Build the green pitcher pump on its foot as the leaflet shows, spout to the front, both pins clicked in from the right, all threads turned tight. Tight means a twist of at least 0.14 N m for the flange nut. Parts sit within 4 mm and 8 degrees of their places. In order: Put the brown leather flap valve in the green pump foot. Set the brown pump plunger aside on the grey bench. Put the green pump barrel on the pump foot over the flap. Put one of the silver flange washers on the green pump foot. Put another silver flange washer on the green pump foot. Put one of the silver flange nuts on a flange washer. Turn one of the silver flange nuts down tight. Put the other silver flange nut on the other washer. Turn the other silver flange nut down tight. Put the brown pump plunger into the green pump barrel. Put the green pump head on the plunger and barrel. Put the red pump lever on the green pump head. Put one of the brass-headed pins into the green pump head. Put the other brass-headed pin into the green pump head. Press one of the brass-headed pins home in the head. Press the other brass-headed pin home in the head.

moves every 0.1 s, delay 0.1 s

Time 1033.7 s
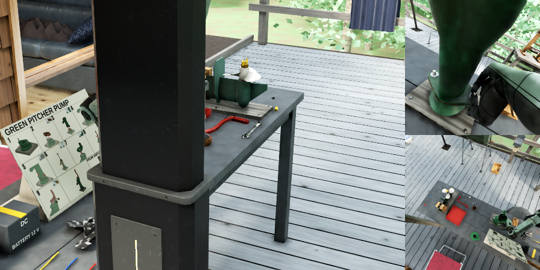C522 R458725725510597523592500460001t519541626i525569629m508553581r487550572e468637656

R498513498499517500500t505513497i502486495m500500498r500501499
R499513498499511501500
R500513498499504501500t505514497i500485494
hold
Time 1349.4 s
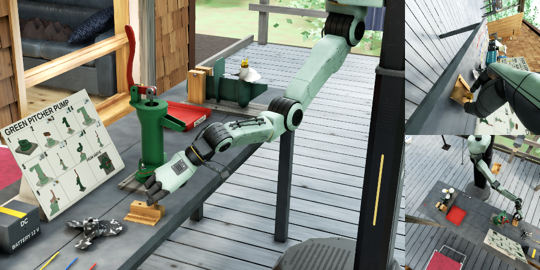C522 R470729683447576537443500418015t520532648i520580650m508552590r487548579e571687753

Rt500503500i501494500
Rt500503500i501494500
Rt500503500i501494500
Rt500504500i501494500
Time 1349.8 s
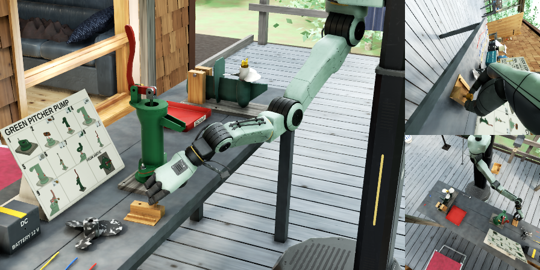C522 R470729683447576537443500418007t520536648i521572651m508552590r487548579e571687753

Rt500502500i500496499
Rt500508497i501490496m500500498r500500498
Rt501515495i502484494m500499496r500500496
Rt502518494i503483493
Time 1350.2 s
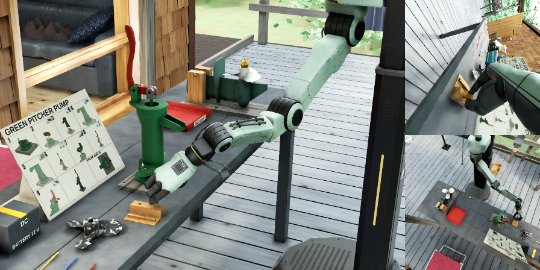C522 R470729683447576537443500418005t520537649i521570650m508553589r487548579e572687753

Ri503484494m500500496r500500496
Rm500500496r500500497
Rm500500496r500500497
Rm500500496r500501497
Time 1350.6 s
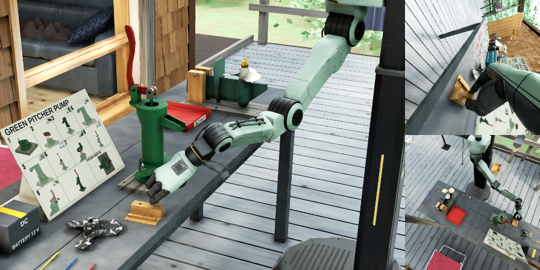C522 R470729683447576537443500418003t519538648i522569650m508552584r487549574e571687753

hold
R500495500m500500496r500501497
R500485500
R501474500499501500500m500501497r500501497
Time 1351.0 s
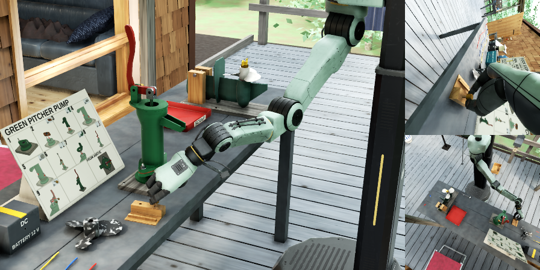C522 R470728683447576537443500418003t519538648i522569650m508552580r487550571e571687753

R504464500497501500500
R508459501493502500500
R511460505488504501500t503517495m500501499r500501499
R512464511484506501500
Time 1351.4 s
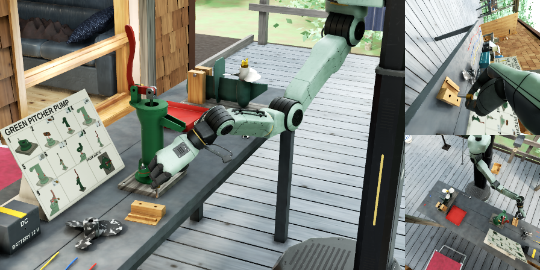C522 R472714683447578533441495419003t519538648i522569650m508553577r487551568e572688754

R511466517483506501500
R510468522483506502500
R509470527484507502500
R508471531484506502500
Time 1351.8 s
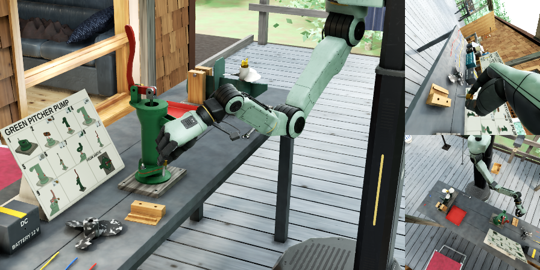C522 R477698689447584516436473428004t519538648i522569650m508554576r487551567e575697760

R507472534483506502500
R506473538483506503500
R506473540483506503500
R507474541483506503500
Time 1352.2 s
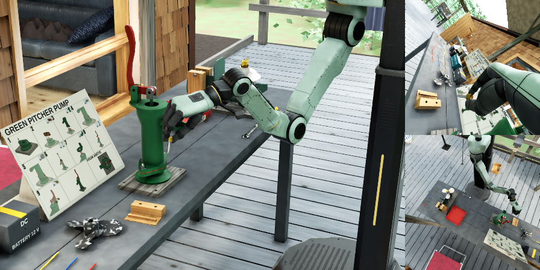C522 R480685703445583498432454444004t519538648i522569650m508554576r487551567e578706770

R507475543483506503500
R507476544484506504500
R507477545484505504500
R506478545483505504500t504517495
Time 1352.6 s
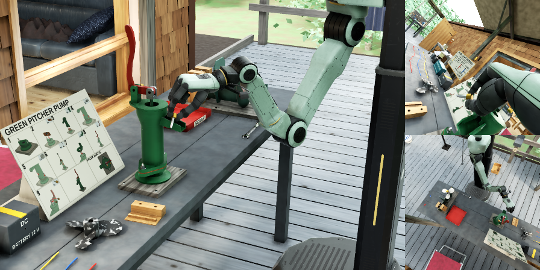C522 R483673721440578482430438464004t519538648i522569650m508554576r487551567e580713780

R505479545483505505500
R505482543483505505500
R504484542483505505500
R501487540483505506500
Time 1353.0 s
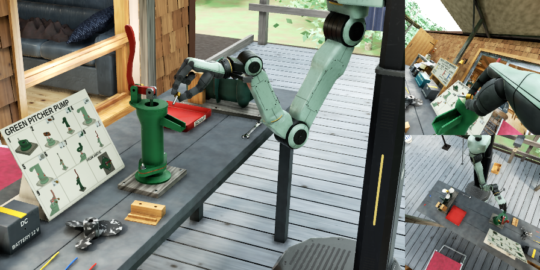C522 R485664740433566467433427487004t520538648i522569650m508554576r487551567e584719792

R498492538484504506500
R493499534484504506500
R487505531484505506500
R483511520486504505500
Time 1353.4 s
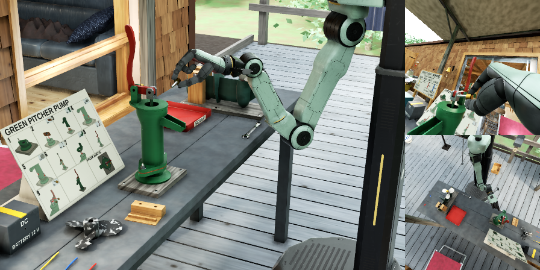C522 R483659758425548455441421514004t520538648i522569650m508554576r487551567e593726804

R480514505491502504500
R481512492495502502500
R487506485
R493501486
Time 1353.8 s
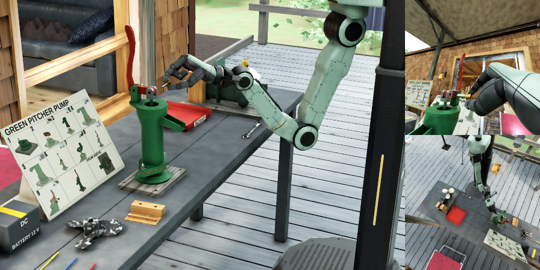C522 R475664760422540452444421525004t520538648i522569650m508554576r487551567e594726805

hold
hold
hold
hold
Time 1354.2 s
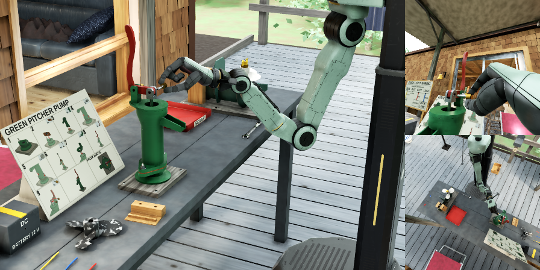C522 R474664756421539453445421526004t520538648i522569650m508554576r487551567e593726803

hold
hold
hold
R496499497501501500500
R493498494503502499500
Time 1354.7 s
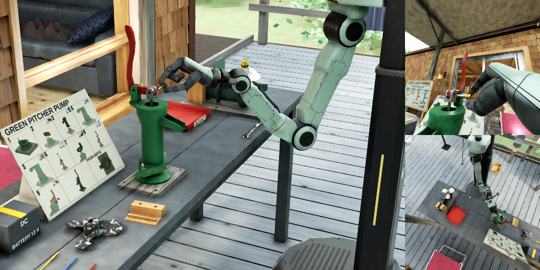C522 R473664756421539453445421526004t520538648i522569650m508554576r487551567e593726803

R493498494503503499500
R495499496502503499500
R498500498
hold
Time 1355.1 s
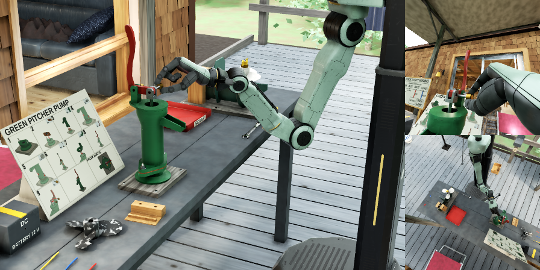C522 R471664754420542457445421525004t520538648i522569650m508554576r487551567e590724801

R500499500
hold
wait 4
R499500498
R498500496499500501500
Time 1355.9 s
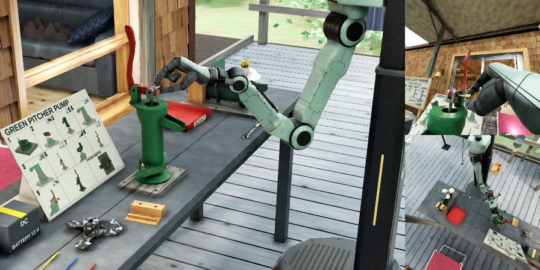C522 R471663754420542457445421525004t520538648i522569650m508554576r487551567e590724800

R498500495t505517495
R498500494
R497500493
R496500492
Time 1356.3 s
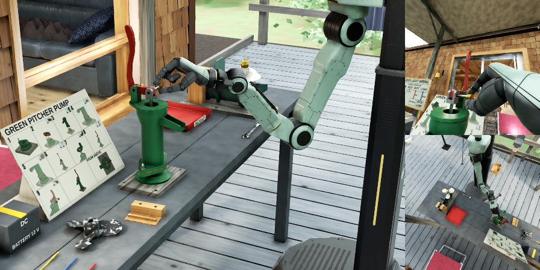C522 R470663752420541457445420526004t520538648i522569650m508554576r487551567e589724800

R495501491
R495502490
R496501492
R498500495500501500500
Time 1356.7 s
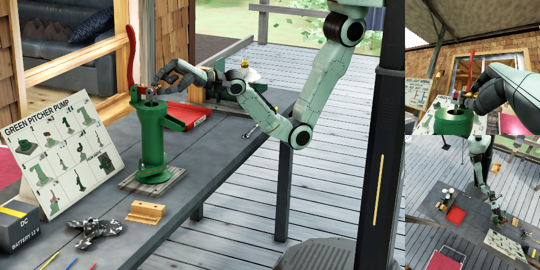C522 R468664748420541457445420526003t522539648i522568649m508554576r487551567e588723798

hold
R500499499t502517495i502486495
hold
hold
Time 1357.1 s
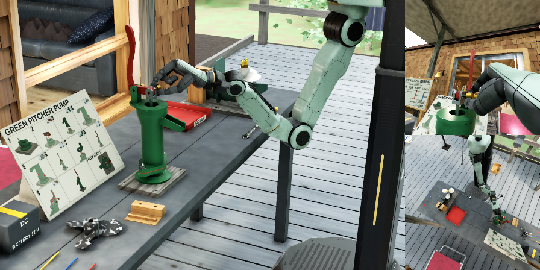C522 R468663748419541458445420526003t522539648i522568650m508554576r487551567e587723797

hold
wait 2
Rt501508498i501492498
Rt500499500i500499500
Ri500501500
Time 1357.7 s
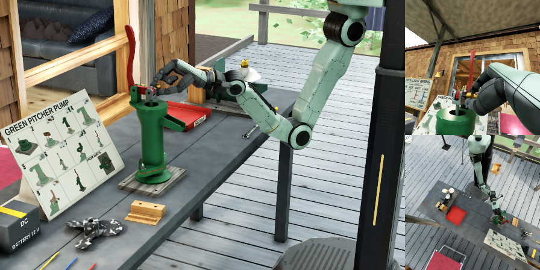C522 R468663748419541458445420526003t522539648i522569650m508554576r487551567e587723797

hold
Rt501500500i500501500
Ri500501500
Rt500496500i499504500
